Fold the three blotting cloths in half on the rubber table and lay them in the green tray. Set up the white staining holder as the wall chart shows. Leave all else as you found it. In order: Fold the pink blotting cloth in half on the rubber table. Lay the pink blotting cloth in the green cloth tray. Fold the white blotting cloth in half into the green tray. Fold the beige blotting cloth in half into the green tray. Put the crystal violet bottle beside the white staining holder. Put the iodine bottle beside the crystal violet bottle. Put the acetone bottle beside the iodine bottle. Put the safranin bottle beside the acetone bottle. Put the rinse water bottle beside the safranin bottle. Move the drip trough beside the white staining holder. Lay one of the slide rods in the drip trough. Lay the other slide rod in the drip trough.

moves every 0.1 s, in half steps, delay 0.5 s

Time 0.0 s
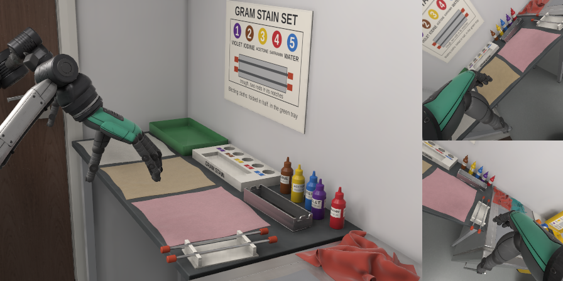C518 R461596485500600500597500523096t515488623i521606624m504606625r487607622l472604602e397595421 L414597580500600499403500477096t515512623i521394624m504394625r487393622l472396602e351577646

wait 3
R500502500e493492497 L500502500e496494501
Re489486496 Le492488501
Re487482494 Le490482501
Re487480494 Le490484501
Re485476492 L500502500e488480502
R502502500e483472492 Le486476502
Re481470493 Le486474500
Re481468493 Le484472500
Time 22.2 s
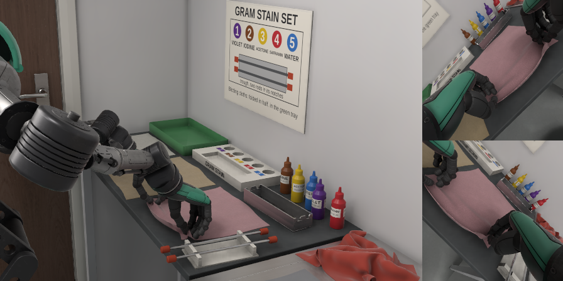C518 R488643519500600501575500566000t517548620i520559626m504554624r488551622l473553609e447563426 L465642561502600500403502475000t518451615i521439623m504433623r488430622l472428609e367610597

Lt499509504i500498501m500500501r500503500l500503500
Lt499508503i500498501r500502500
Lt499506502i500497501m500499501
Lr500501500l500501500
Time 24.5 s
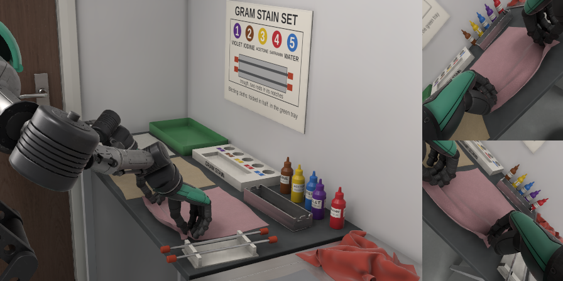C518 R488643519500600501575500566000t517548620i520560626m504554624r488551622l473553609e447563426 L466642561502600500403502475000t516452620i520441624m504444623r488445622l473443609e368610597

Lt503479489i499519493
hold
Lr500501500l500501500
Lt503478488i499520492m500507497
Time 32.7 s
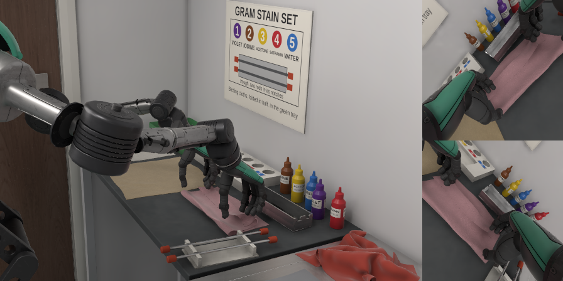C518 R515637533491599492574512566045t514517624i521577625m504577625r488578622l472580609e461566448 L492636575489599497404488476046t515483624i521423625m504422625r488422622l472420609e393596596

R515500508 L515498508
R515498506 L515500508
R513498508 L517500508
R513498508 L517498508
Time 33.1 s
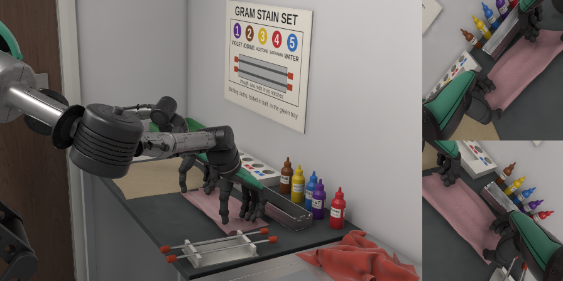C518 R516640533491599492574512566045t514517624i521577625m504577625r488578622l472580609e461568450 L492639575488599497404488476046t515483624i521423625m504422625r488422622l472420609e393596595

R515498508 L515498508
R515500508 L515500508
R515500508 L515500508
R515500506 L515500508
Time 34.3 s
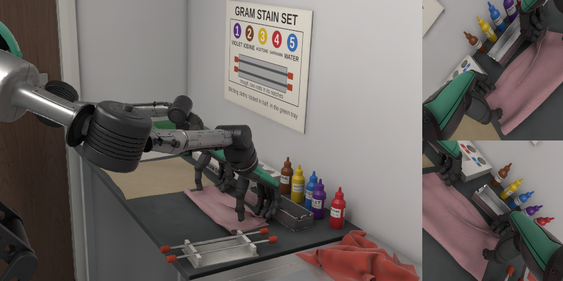C518 R525641538491599492574512566045t514517624i521577625m504576625r488578622l472580609e463569459 L502640580488599497404488476046t515483624i521423625m504422625r488422622l472420609e401589593

R487468494510500488500 L489468494504500485500
R493480497507500493500 L493480497
hold
L500500502500500500500
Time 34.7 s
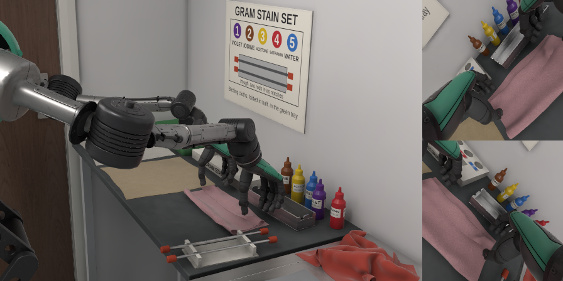C518 R526636538493600494574509566045t514517624i521577625m504577625r488578622l472580609e463567456 L504634581491600497403491476046t515483624i521423625m504422625r488422622l472420609e400588597

R500500500
hold
R498498498t501501500r500499500l500499500 L498498498t500499500r500501500l500501500
R489504492502498498500i500499500m500499500 L489504494500498498500i500501500m500501500
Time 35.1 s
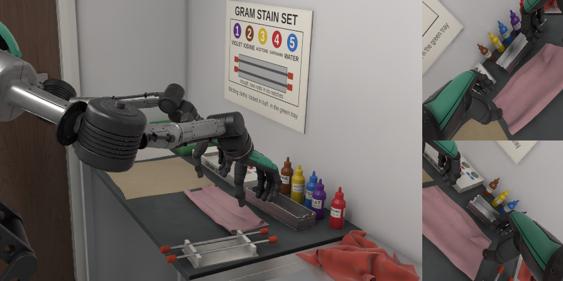C518 R524630537500600500575500567046t514517624i521577625m504577625r488578622l472580609e462566451 L502629580500600500403500476046t515483624i521423625m504422625r488422622l472420609e397590599

R480510485t500502500i500498500m500498500r500498500l500498500 L478510489501494496500t500498500i500503500m500503500r500502500l500502500
R473514482502496498500t500504500m500499500 L472512488501492494500t501496500i500502500m500501500
R473512482504496497500t500502500i500498500m500498500r500497500 L472510488501494494500t500498500i500502500m500502500r500502500l500502500
R473512482503496495500t500503500l500498500 L470512488501494496500t500497500i500502500r500502500
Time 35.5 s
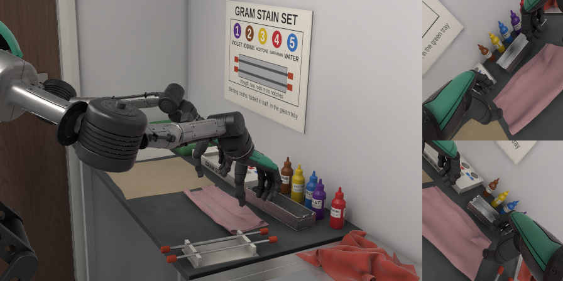C518 R525630538500600500575500567045t514517624i521577625m504577625r488578622l472580609e462566451 L502629580500600500403500475046t515483624i521423625m504422625r488422622l472420609e397590599

R473512482504496497500t501508499i500496500m500497500r500497500l500497500 L470514486501494496500t500493499i500505500m500503500r500503500l500503500
R475512481502496498500t500501500i499500500m500499500 L472512486501492496500t500499500i500501500m500501500
R475514481502496498500t500506499i500497500m500498500 L474512488501494496500t500494499i500503499m500503499
R480516487t499497500i500499500 L480516491502496498500t500503500i500499500m500501500
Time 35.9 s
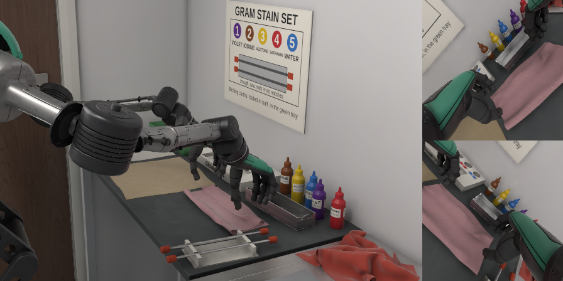C518 R521632535501600501573498568042t515519624i521575625m504576625r488576622l472578609e460566447 L499631578502600501404503472042t515481624i521425625m504424625r488424622l472422609e394593600

R487520492i500499500 L487520494
R492522497 L491522495
R493520497 L493520497
R496516499 L495516497
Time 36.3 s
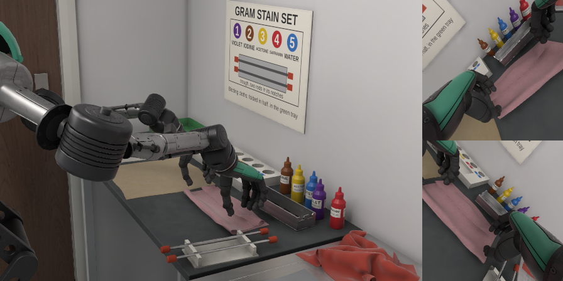C518 R515635531504600503571495570035t516524624i521573625m504574625r488573622l472575609e456566440 L492634575506600502406507467034t515477624i521428625m504427625r488427622l472425609e387599600

R498512498 L498510498
R498508500 L498508500
R500508500 L500508500
R500508500 L500508500
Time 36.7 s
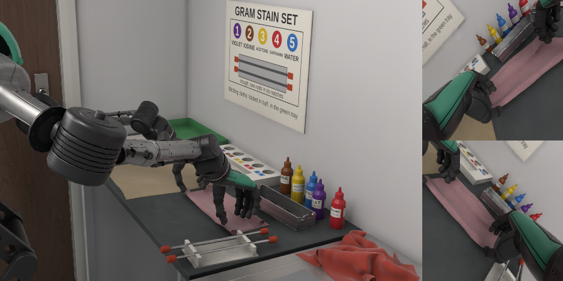C518 R513639529504600504571494571035t515522624i521572625m504572625r488573622l472575609e455567438 L489638574507600503406508466036t515479624i521428625m504428625r488427622l472425609e385601600

R500508500 L500506500
hold
Lt500500501
L500504500
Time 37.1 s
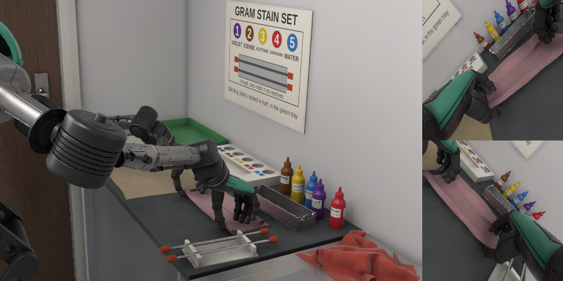C518 R512641529504600504571494571035t515522624i521572625m504572625r488573622l472575609e455568439 L489640574507600503406507466036t515479624i521428625m504428625r488427622l472425609e385601600

hold
Rt500502500i500498500m500498500r500498500l500498500 Lt500498500i500502500m500502500r500502500l500502500
Rt501504500m500499500 Lt501496500
Rt500501500m500498500r500497500 L498504500t501490498i500505499m500503499r500504500l500504500
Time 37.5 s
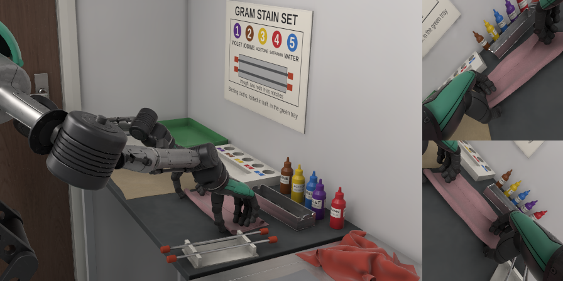C518 R512643529504600504571494571035t515522624i521572625m504572625r488573622l472575609e455568439 L489641574507600503406507466036t515479624i521428625m504428625r488427622l472425609e385601599

R500500498t500502500i500499500r500495500l500495500 L496504501t502481495i499509498m500505498
R498500498t501510498i500494499m500496499r500495500l500494500 Lt502479495i499510498m500505499r500504500l500504500
R498500498t500504500i500496500m500496500r500497500l500496500 L498500500t502477492i500512497m500507498r500504500l501504500
R498498498i500496500m500496500r500497500l500497500 L498498498t502482493i500511497m500507499r500505500l501505500
R498498498t499500501i500497500m500496500 L496498499t501487494i500510497m500507498r500505500l500505500
R498500498t500507498i500496499m500498499r500496500l500496500 Lt501487494i499511497m500506499r500505500l500505500
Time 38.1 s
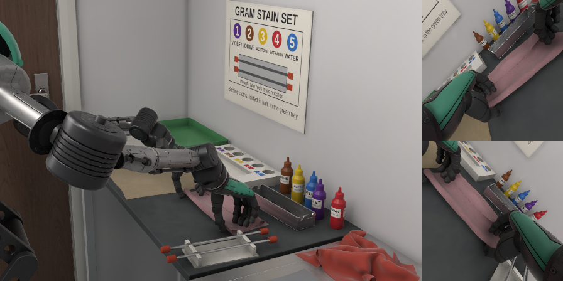C518 R512643529504600504571494571031t515524624i521570625m504571625r488570622l472573609e455568439 L489641573507600502406507466028t515474624i521432625m504430625r488430622l472428609e384601599

R498500498t502521493i500490497m500495498r500496500l500496500 L496500501r500504500l500504500
R498500498t504531487i499484495m500492497l500496500 Lt501486494i500513496m501506499r500503500l500503500
R498500498i499487495 L496500499t502484492i500514495m501506498r500503500l500503500
R497500496i499488496m500495499r500498500l501498500 Lt502483492i500515495m501507498r500503500l500503500
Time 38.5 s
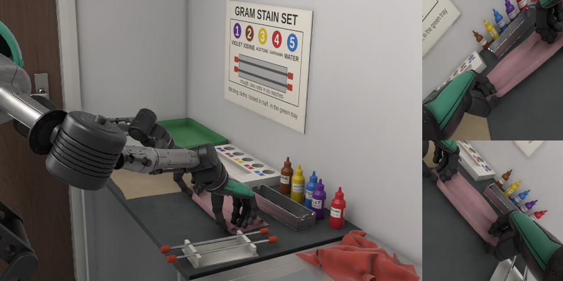C518 R512643529504600504571494571022t515528624i521565625m504566625r488565622l472567609e455568438 L488641573507600503406508466000t517454619i521440623m504438623r488436622l473434609e384602599

Rt503517492i500486495m500495499r500497500l501497500 L496500499t501482491i499516494m500507498
R497498496t503518492i500485495m500494499r500497500 Lm500508498
Rt503519491i500484494m500494498r500497500l500497500 L496500499t501481490i499517494m500508497r500502500l500501500
R498500498t503520490i499483494m500493498r500497500l500497500 Lt502480490i499518494m500508497l500502500
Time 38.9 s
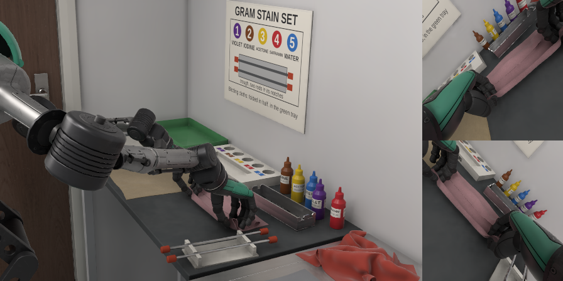C518 R511643528504600504571494571000t516545619i520558624m504559623r488561622l472563609e455568438 L488641573507600503406508466000t517454619i521440624m504440624r488441622l472439609e383602600

Ri499482493r500497500l500497500 Lm500508497
Rm501493497 Lt501479489i498518493m500509497r500501500
Rt503521489i499481493m501492497r500498500l500498500 Li498519492r500502500l500502500
Lt502478488m501510496
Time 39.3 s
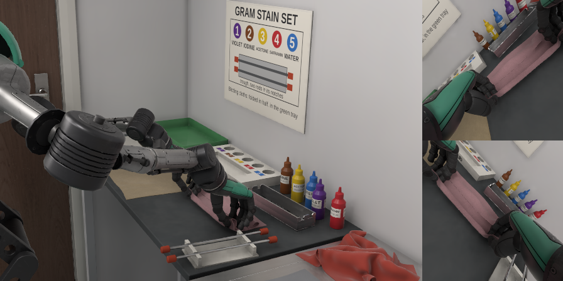C518 R511643528504600504570494571000t516546620i521559624m504558624r488558622l473560609e455568438 L487641573507600503406508466000t517454620i521440625m504441624r488443622l472441609e383602600

Li499520492
R500500498t503523488i500480492m500492497r500498500l500499500 Li500520492
Rl500499500
hold
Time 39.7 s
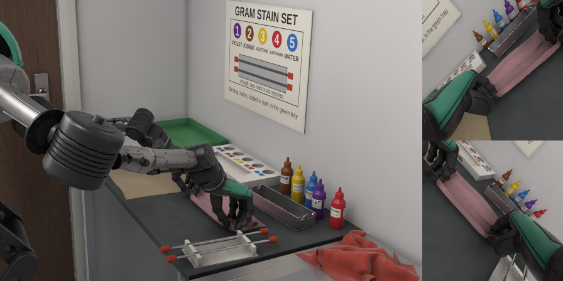C518 R511643528504600504570494571000t517546620i521559625m504557624r488554622l473556609e454568437 L487641573507600503406508466000t517454620i521440625m504442625r488445622l472443609e383602600

Rm501491496l500499500
Rt503523487i500479491 Lr500501500
R502494500 L500496502
R505482503 L505484503
R507472505 L509472505
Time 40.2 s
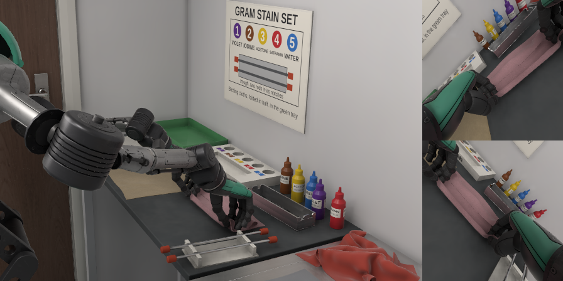C518 R511643528504600504570494571000t516546621i520559626m503556625r488552622l473554609e454568437 L487641573507600503406508466000t519454620i522440625m505442625r488447622l472445609e383602600

R509468507i497480492r500499500l500499500 L511468504
R509464507 L511466504e515486508
R509458507 L511460504
R511454504t503522488m501491496 L513454506
R511454506 L513452506
